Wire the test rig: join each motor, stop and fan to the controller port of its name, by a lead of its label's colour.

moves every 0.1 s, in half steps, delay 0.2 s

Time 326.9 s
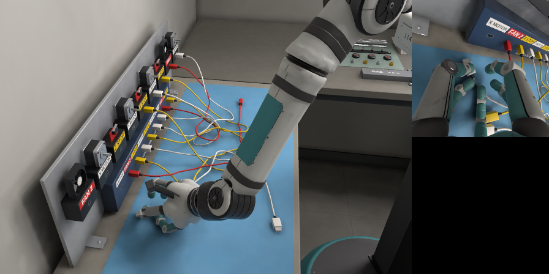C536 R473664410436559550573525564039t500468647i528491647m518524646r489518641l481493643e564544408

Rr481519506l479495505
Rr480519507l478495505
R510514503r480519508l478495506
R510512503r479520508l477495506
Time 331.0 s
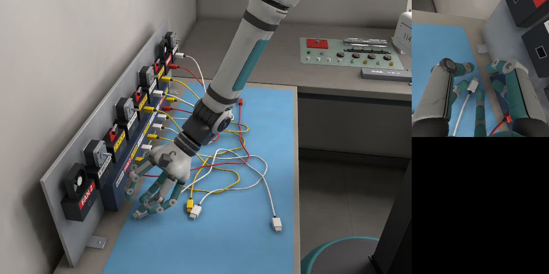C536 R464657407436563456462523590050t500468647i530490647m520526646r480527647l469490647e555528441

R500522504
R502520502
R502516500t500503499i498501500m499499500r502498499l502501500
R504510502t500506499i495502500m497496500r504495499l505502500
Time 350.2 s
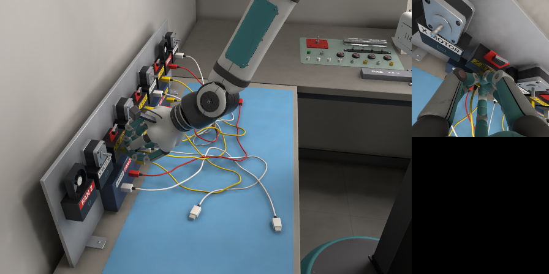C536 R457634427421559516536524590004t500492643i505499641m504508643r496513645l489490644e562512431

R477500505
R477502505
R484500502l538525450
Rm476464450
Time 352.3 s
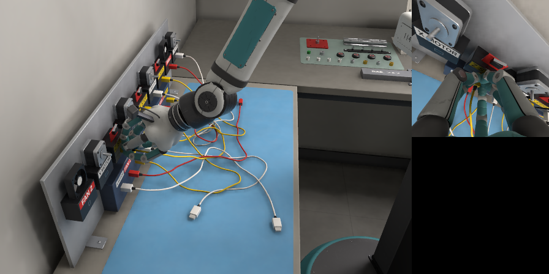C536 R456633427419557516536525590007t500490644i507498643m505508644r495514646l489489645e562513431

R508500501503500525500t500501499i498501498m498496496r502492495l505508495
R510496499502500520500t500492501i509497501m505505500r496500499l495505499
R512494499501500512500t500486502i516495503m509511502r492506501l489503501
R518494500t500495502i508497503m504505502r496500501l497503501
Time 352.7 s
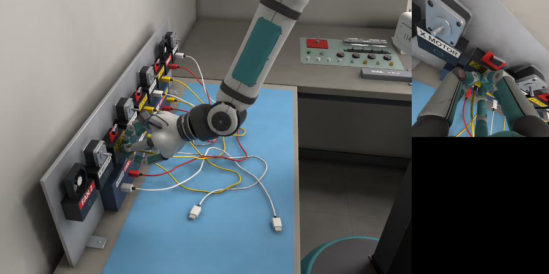C536 R456633427411542518531528591008t500489644i508498643m505509644r495514646l488490645e560518430

R522492499t500496502i506498503m504505502r495500501l495503502
R527488497500498500500t500497501i504499501m503503501r496501500l496502501
R541480495502492498500t500493500i507498500m504506500r495505500l493499500
R555474490503484494500t500491500i509497500m506508500r494508500l491497500
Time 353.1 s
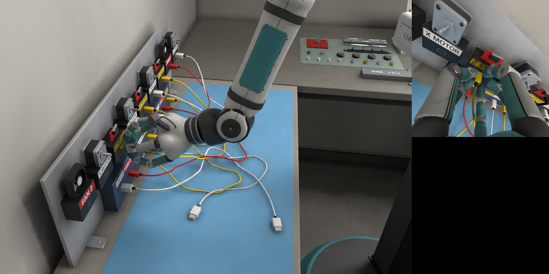C536 R460632426409537518530529591025t500479647i519494646m512516646r488517647l480493647e561516428

R564484485503466490500t500491500i509497500m505508500r495508500l492497500
R569500480503448488500
R563516481502442486500
R552524482500442486500l499499500
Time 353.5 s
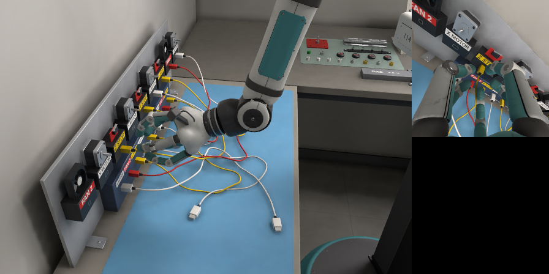C536 R470628423409541506518526595043t500470647i527491646m517523646r483523646l472491647e564508430

R544530483497442488500
R540532483497442488500
R538534484499442488500
R534538486503440490500
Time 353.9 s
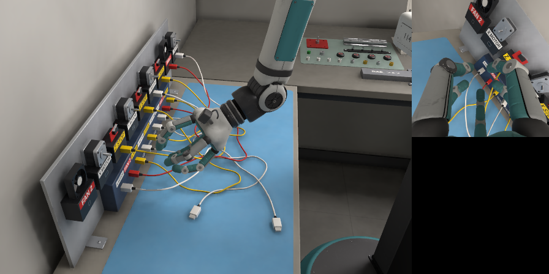C536 R482633417418549469480526594049t500467647i531490646m519526646r481526646l470490647e563505441

R532544486505438493500
R532554484509436493500
R532562484515438494500
R523560489513452495500
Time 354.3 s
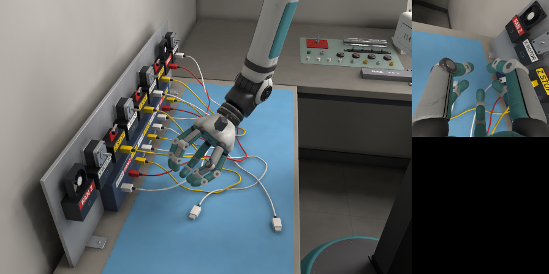C536 R490642412443555439444527578049t500467647i531490646m519526646r481526646l470490647e560511451

R515552496508472497500
R508532499504488498500
hold
hold
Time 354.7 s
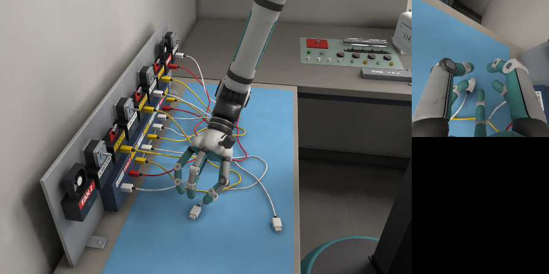C536 R496655409468562429421524556049t500467647i531490646m519526646r481526646l470490647e556522453

hold
R496508504500498500500
R489518505500496500500
R491522505
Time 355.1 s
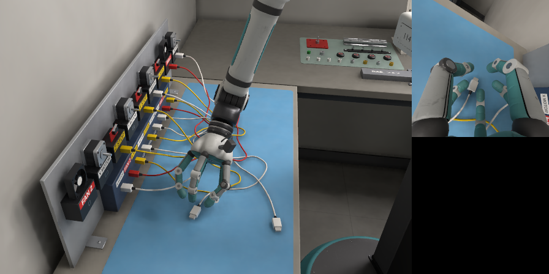C536 R496656409469563429420524555049t500467647i531490646m519526646r481526646l470490647e556523453

R498522504
R504520502
R502516502500500500500t500502500i499500500m500499500r501499500l502501500
R502510502t500506500i496501500m498496500r503496500l506502500
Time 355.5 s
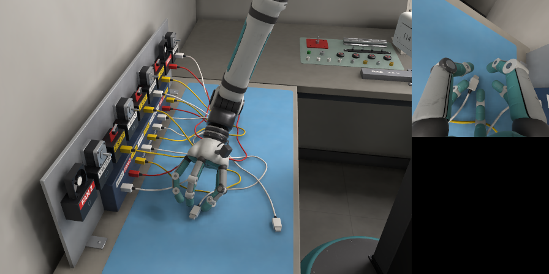C536 R494661409471563428419524554049t500467647i531490646m519526646r481526646l470490647e554528454

R502508502t500509500i492502500m496493500r504494500l508504500
R502508502t500511500i490503500m494491500r504491501l509505500
R504506502t500511500i489504500m493491500r504490501l510505500
R504504500t500506500i489504500m493491500r498499500l499501500
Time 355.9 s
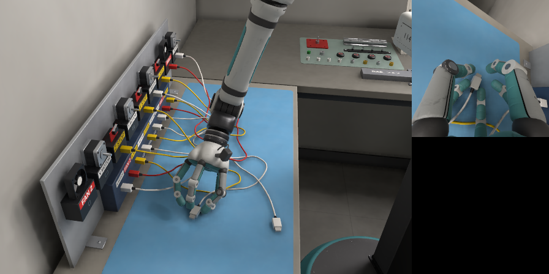C536 R494664410471563428419524554040t500473647i527491647m517523646r486523646l475490647e554531454

R504504500t500506500i495502500m497496500r496501499
R504504502i495502500m497496500
R504506504t500506497i493502496m496494496r504489497l510506496
Rt500512492i483505489m490486489r510480491l520510490
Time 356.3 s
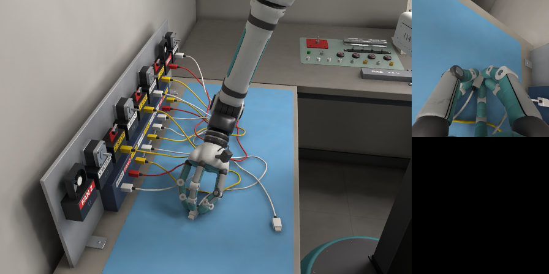C536 R495664410471563428419524554022t500483647i516495647m510514647r490520646l480491647e554531455

R504506502t500518487i476508480m485479480r514473482l528514481
Rt500514490i480506484m488483484l524515482
Rt500512492i482505486m488484486r509477484l522516483
R502494500t500515490i479506484m486481483r511474481l525518480
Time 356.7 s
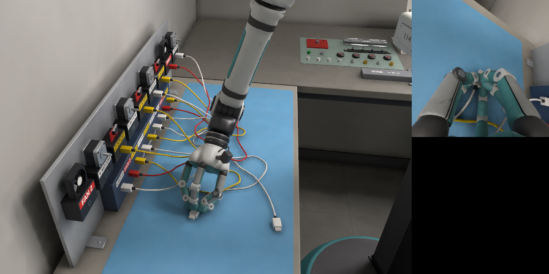C536 R495666411471563428419524554007t500491643i509498642m506508643r496515644l488488645e554533455

R502490500
R502482500
R502474500m487480482r511474480
R502470502
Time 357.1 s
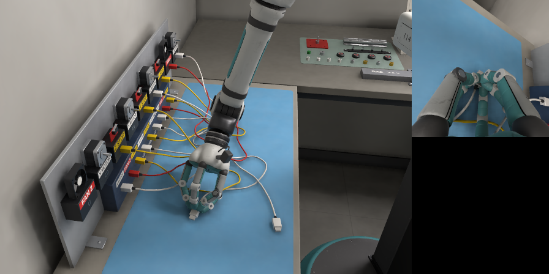C536 R495665411471563428419524554007t500491643i508498642m505509643r497515644l489489644e554532455

R502472502
R502482502
R502492500
hold
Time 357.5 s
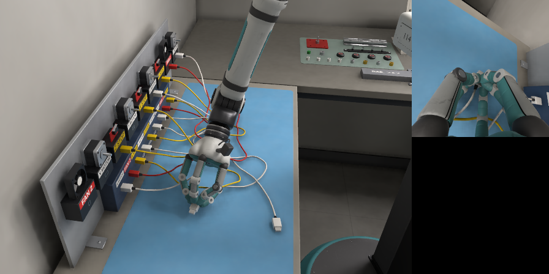C536 R495660411471563428419524554007t500492643i508498642m505509643r497515644l489489645e555527455

hold
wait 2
R503466510496512500500
R502436520492528499500
R500422536488546501500
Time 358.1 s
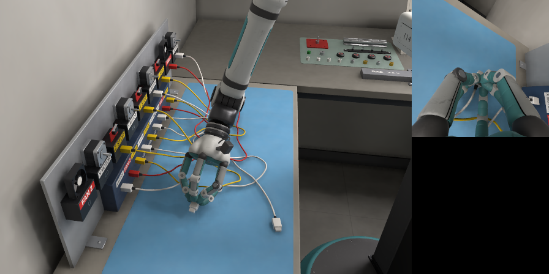C536 R495659411471563428419524554007t500492643i508498642m505509643r497516644l489489645e555526455

R500428550486560500500
R493440560488568503500
R487452563491570505500
R479462562497568508500
